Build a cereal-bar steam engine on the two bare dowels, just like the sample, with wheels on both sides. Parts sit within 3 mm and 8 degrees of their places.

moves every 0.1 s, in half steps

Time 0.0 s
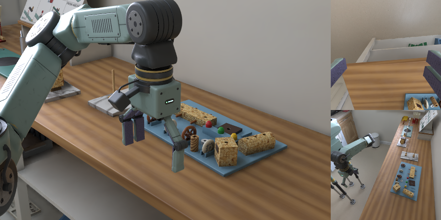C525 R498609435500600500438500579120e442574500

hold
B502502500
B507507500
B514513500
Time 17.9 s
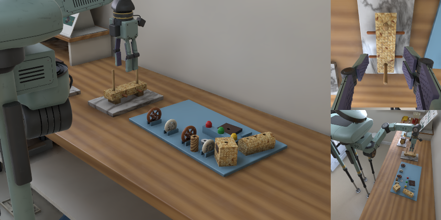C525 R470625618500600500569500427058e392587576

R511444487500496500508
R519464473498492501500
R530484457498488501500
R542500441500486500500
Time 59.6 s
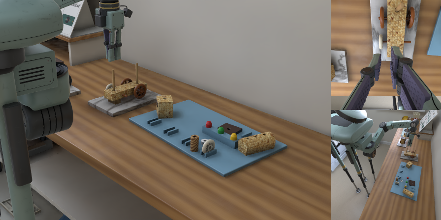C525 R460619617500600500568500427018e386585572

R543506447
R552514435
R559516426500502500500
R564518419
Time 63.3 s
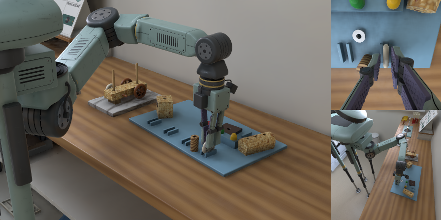C525 R532647525500600500562500422017e460588580

hold
hold
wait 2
R500498500
R500490500
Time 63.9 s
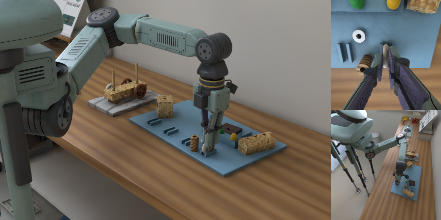C525 R532647525500600500562500422009e460588580

R500478500
R500462500
R498450501
R497444502
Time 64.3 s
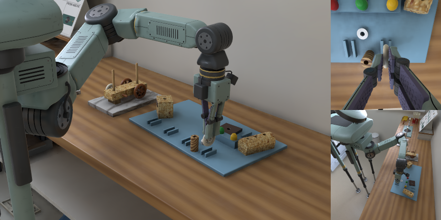C525 R532640525500600500562500422009e459584579

R495442507
R486452520
R473466534500498500500
R464484549e448508519
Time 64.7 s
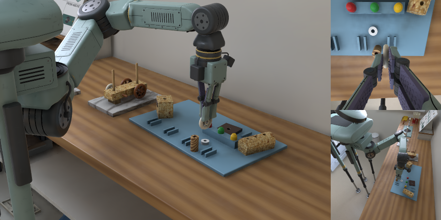C525 R529629529500600500563500422009e454581579

R455494561e437518523
R446500573500498500500e424522524
R439502582
R435500584501496502500
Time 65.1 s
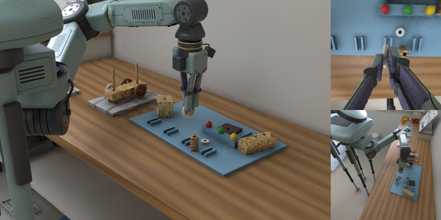C525 R517629545501600500564499423009e437585585

R435500587
R435500587501498502500
R435502587500498500500e411510494
R435502587500496500500e409496483
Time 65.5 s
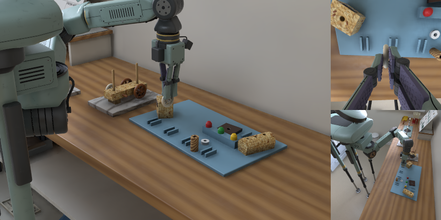C525 R503629564501600500565499424009e417590585

R433500588e420502482
R435500587501498502500e430510483
R436500586501496502500e434490474
R437500583e440486472
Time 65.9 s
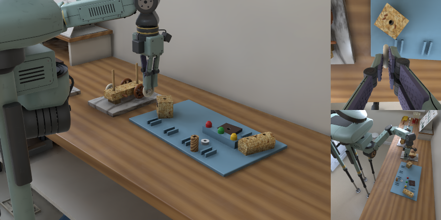C525 R488629583500600499567499426009e400590581

R437498583
R444500574500498500500
R454502564
R466500545
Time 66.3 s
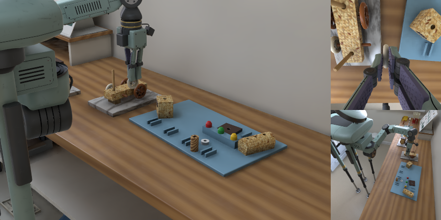C525 R476629599500600499568499427009e391591577

R479500528e487488489
R491500512
hold
R500500500
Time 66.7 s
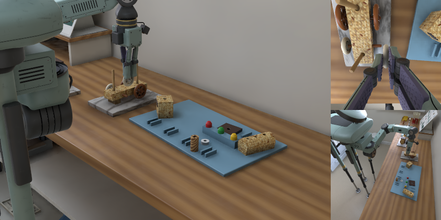C525 R473629603500600499568499427009e390590576

hold
R500502500
R502512499
R503524498500498500500
R504534500
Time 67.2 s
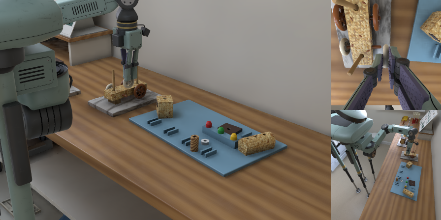C525 R473632603500600500569500427009e390591576

R503542501
R500546500
R498544501
R498534501
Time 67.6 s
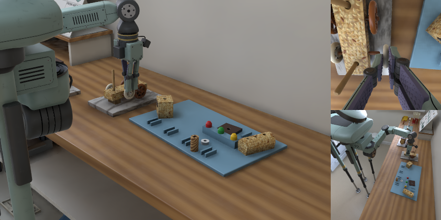C525 R474641603500600499569500427009e388595577

R498522501
R496512505
R492504507
R492500509
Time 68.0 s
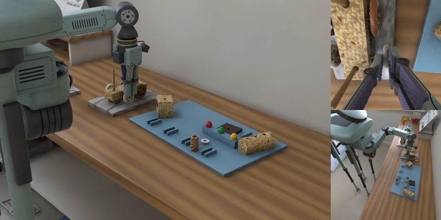C525 R473644604500600500569500427009e387597577

R492500509
R492500509
R492500507
R496500505
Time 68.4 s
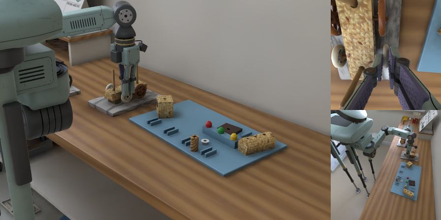C525 R471644606500600500569500427009e386597577

hold
hold
hold
R500498500500500500503
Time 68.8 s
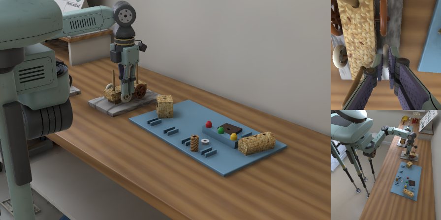C525 R471644606500600500569500427009e386597577

hold
R500500500
hold
hold
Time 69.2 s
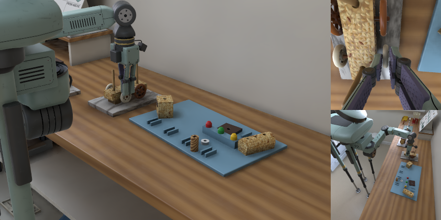C525 R471644606500600500569500427012e386597577

hold
hold
hold
R500488500
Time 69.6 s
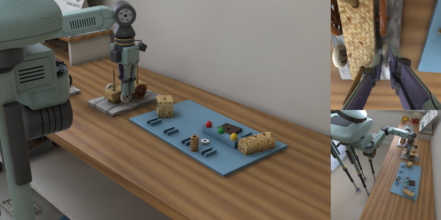C525 R471644606500600500569500427012e386597577

R500474500
R503472505
R507478512500500500540
R509488523500502500540
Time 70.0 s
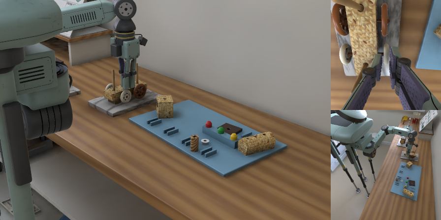C525 R471639607500600500569500427013e388595577

R505496529501500502540
R497500527501500502540
R489500520500500500540
R482500520502500499540
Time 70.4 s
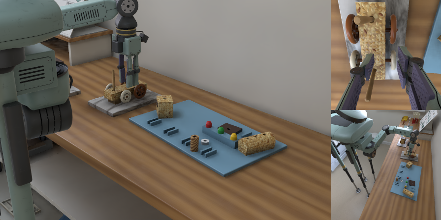C525 R471638613500600500569500427044e390595578

R481500518502500499540
R479502512500500500540
R479502503500500500540
R481504495500500500532
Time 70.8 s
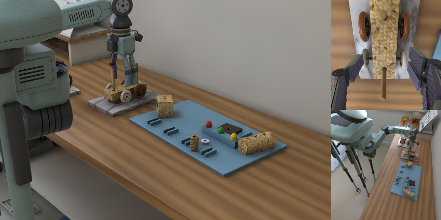C525 R467639615500600500569500427080e387595576

R484506488
R487516489
R493524492
R496532498
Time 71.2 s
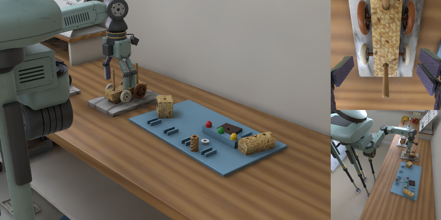C525 R464642613500600500568500427103e384597575

R499530498500500500479
R500516500
hold
hold
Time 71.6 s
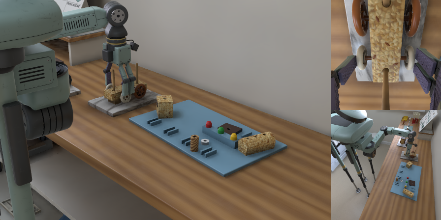C525 R464646613500600500568500427090e383599575

R500498500500500500482
hold
R500500500
hold
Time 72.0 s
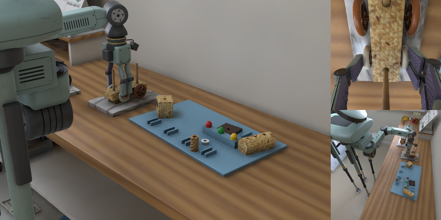C525 R464646613500600500568500427072e383599575

hold
hold
hold
hold
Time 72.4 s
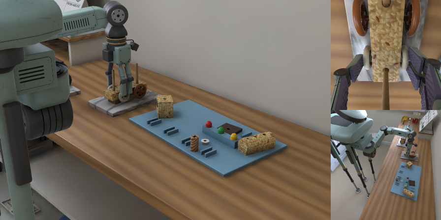C525 R464646613500600500568500427072e383599575

R504500502500500500526
R508500507
R512502512
R516502516
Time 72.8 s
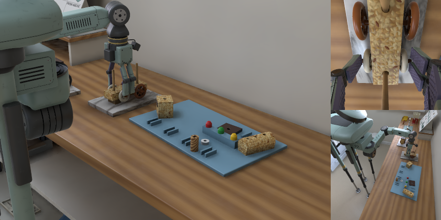C525 R465646615500600500568500427083e385599576

R521500520
R525500523
R526502524
R527502526
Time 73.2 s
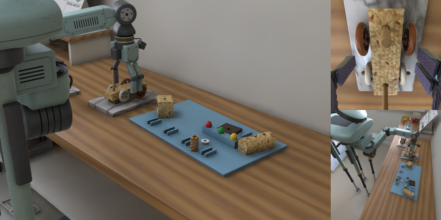C525 R470646619500600500569500427098e390599579

R527502526
R524502521500500500484
R515498514
R506494506
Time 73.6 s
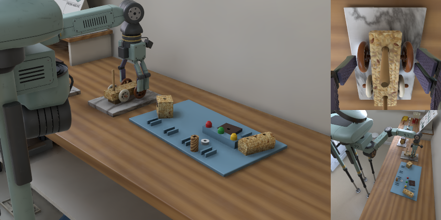C525 R475646624500600499568500427092e397599582

hold
hold
R500500500502500499490
hold
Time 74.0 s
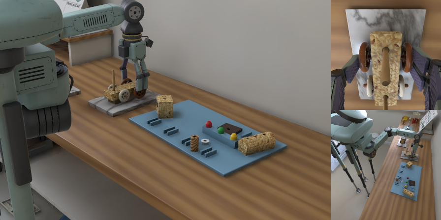C525 R475646624500600500568500427079e396599582

R500500500500500500500
hold
hold
hold
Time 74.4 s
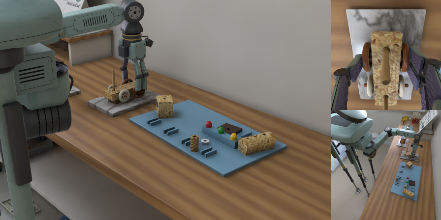C525 R475646624500600500568500427072e396598582

hold
hold
hold
R500486500
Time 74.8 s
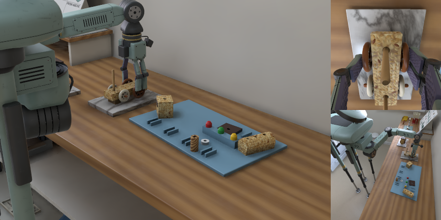C525 R475646624500600500568500427072e396598582

R500470500
R500444500
R500426500
R500420500
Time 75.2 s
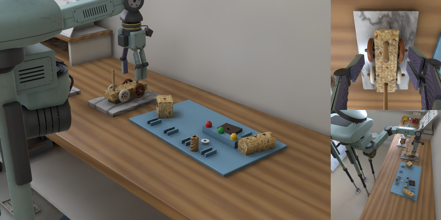C525 R475634624500600500568500427072e398593581

R502422499
R509434492
R518450483500502500489
R529472470
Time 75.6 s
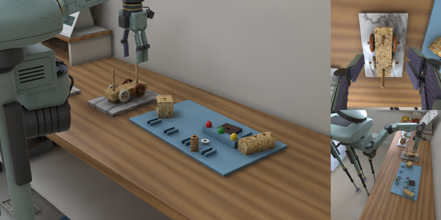C525 R477620622500600500568500427072e402586580

R540492458500504500500
R552508446500506500500
R563516438500506500500e532502511
R572518428500506500500e538504513
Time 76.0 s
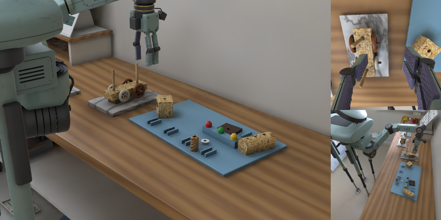C525 R488620611500600501565500424061e407585581

R576518423498506501500
R575518422498506501500
R577520421499506498500
R577520421499506498500
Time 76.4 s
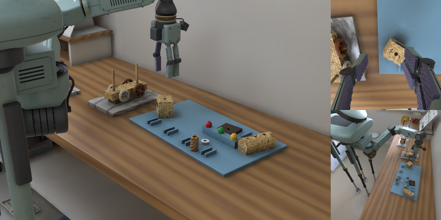C525 R505625594500600500562500421061e417584583

R578518422499508498500
R574518424500508500500
R575518422500506500500
R576518423499506498500
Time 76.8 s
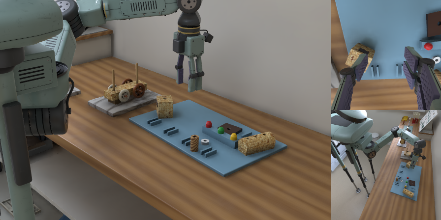C525 R521629577499600500558501418061e433583584

R576518423499508498500
R574518424499508498500
R578518422499506498500
R576518423500506500500
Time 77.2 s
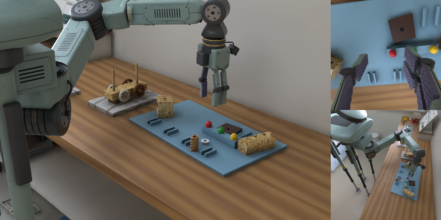C525 R538633560500600500553500415061e451583581

R576518423500506500500
R574518424501506497500
R572518425501508497500
R564516435499506498500
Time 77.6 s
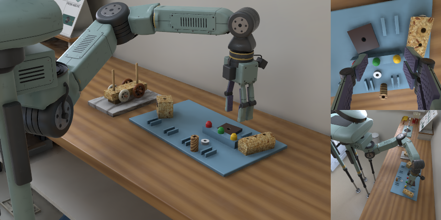C525 R554637543500600500549501413061e470584574

R552516446499504498500
R539520459499504498500
R530528468
R521530481500502500500
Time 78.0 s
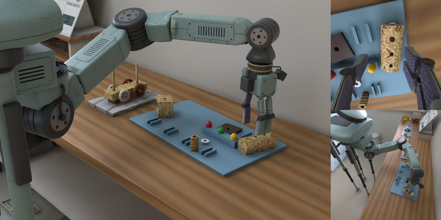C525 R564641533500600500546500411061e481586569

R511528491
R502516499
hold
hold
